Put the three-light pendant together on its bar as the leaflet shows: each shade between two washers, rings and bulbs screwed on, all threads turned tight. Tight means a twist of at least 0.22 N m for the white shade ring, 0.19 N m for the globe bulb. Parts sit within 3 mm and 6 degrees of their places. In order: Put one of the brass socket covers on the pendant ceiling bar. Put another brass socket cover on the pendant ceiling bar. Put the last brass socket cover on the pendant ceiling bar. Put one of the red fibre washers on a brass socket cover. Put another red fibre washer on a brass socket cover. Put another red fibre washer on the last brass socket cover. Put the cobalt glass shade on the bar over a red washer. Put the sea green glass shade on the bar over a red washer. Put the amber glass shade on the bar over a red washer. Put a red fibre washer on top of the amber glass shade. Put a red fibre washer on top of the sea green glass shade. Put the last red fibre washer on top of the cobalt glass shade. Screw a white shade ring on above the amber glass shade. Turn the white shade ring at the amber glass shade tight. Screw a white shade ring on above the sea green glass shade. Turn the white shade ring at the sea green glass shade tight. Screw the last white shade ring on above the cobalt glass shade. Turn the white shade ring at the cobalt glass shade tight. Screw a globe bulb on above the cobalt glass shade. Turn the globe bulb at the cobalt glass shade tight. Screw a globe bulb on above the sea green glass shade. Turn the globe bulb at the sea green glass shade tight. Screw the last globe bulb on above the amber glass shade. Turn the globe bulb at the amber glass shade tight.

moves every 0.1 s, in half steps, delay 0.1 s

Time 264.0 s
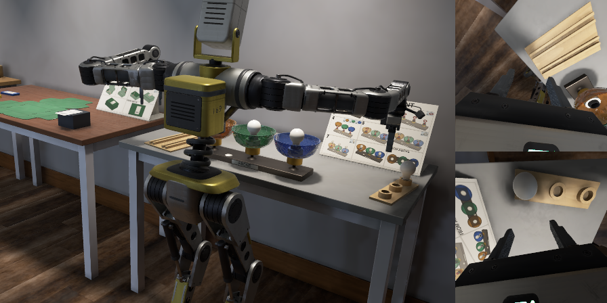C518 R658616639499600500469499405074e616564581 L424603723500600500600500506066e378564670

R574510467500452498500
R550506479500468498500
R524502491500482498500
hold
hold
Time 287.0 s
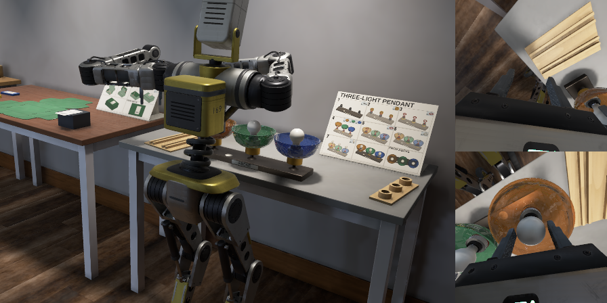C518 R494612701499600500431500572065e552547659 L424603723500600500600500506066e378564670

R498500500500382500500
R500500500500382500500
R500500500500384500500
R500500500500384500500
R500500500500382500500
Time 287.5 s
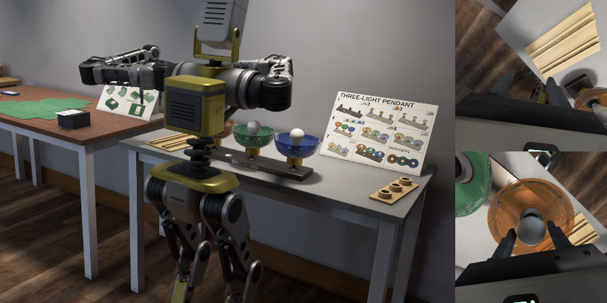C518 R494612701500600499408500461065e552551659 L424603723500600500600500506066e378564670

R500500500500382500500
R500500500500384500500
R500500500500384502500
R500500500500382502500
R502502500500382500500
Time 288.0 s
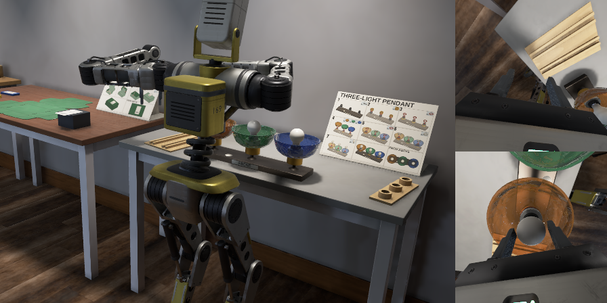C518 R494612701500600500492500400065e553553660 L424603723500600500600500506066e378564670

R500500500500382498500
R498500500500382500500
R498500500500392500486
R502500500500432500500
hold
